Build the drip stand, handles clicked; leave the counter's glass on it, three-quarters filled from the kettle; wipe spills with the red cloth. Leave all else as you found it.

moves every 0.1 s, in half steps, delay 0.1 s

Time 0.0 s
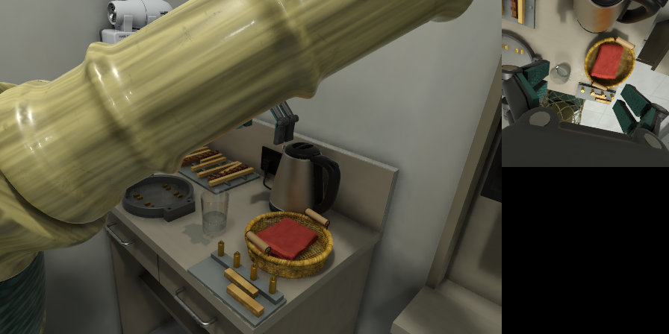C524 R509565435500600501569500427112e542481323

hold
B500500506
B500500520
R498500504 B500500538
B500500552
B500500559
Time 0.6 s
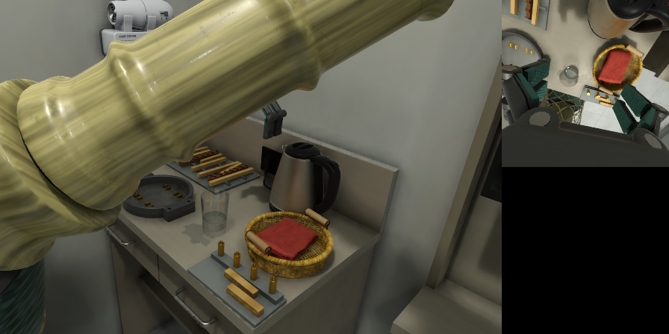C524 R498565448500600501576501435112e543481340

B500500558
B500500550
B500500536
B500500518
R501498497
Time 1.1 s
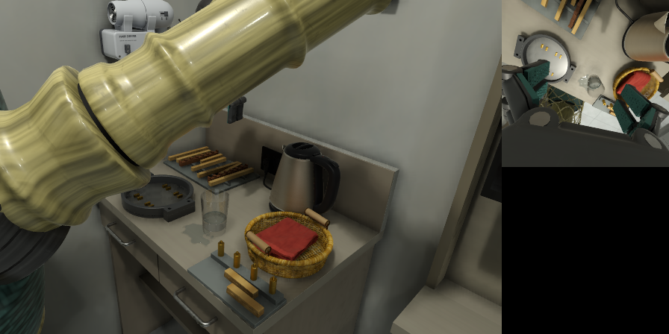C524 R479565466500600500585500448112e540481366

R502498496
hold
hold
hold
hold
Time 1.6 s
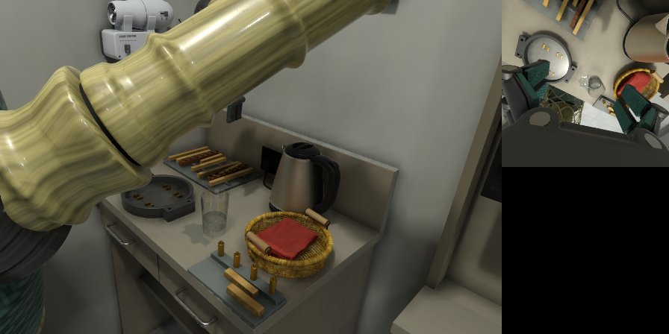C524 R479565465500600501585500448112e540481365

R501506509500502500460
R504516519500504500460
R508532536500506500460
R511548551500508500460
R513562569500512500460
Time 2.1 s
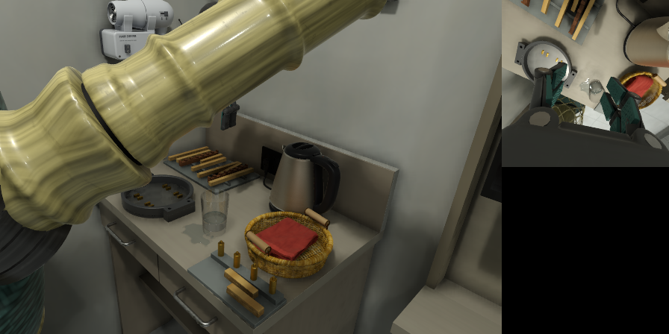C524 R481572473500600500583500444057e539484372

R516570581500514500460
R518576587500514500473
R519578589502514499500
R518578587502514499500
R516574584502516499500
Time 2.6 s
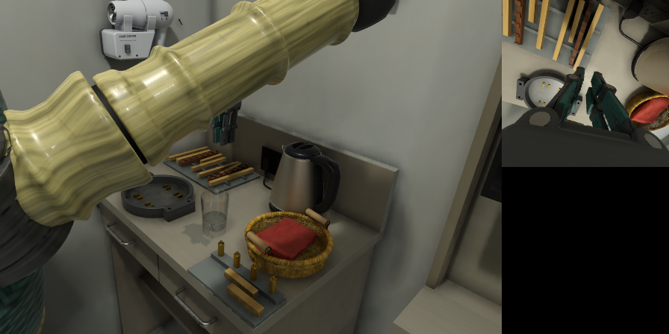C524 R486592496500600499575500433015e534496393

R513566573502514499500
R513554559502510499500
R509538535
R503524515
R499510503
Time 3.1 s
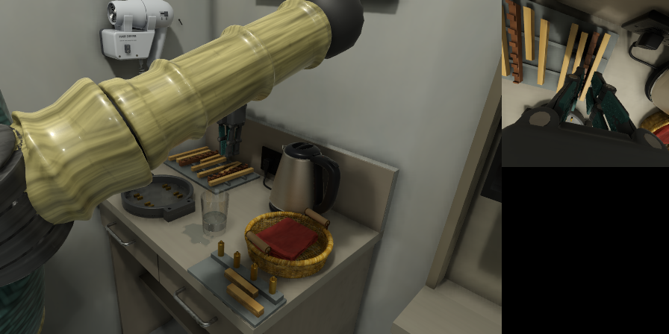C524 R489605509500600499569500428015e530506405

R500504500502502499500
R500500500
hold
hold
hold
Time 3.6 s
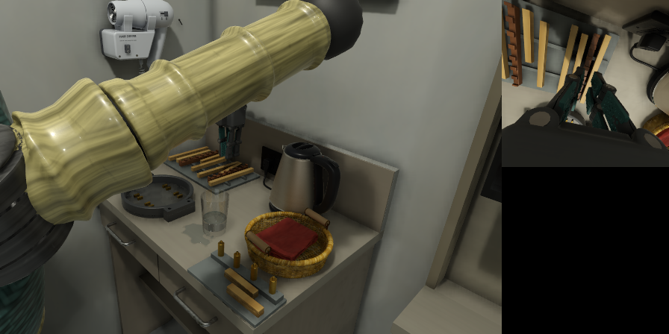C524 R489605509500600500569500427015e530506405

hold
R497500499
hold
R498498501
hold
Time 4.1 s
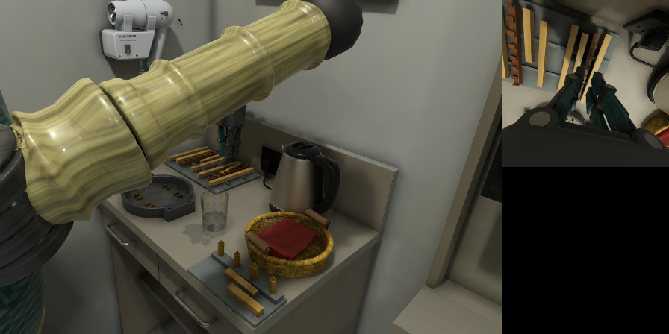C524 R489605509500600500569500427015e530506405

hold
R500508500
R500518500
R500532500e499510506
R500542500e498514508
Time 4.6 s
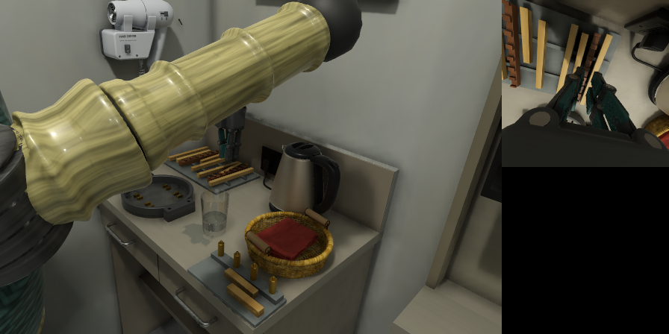C524 R489609509500600500569500427015e529507406

R499542498
R500538500500502500500
R500530500
R500522500
R500510500
